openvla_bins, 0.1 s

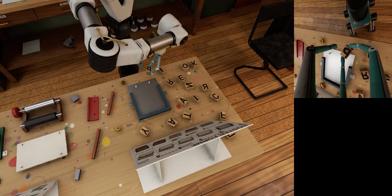R -1 -165 1028, -34 54 76, 94 23 26, 47, tips 0 -29 199, 26 14 199, -26 14 199. Base. Camera 839, -3 -54 -84

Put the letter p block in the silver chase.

126 137 123 120 158 153 47 128 128 128 128 128 128 128 128 128 128 128 128
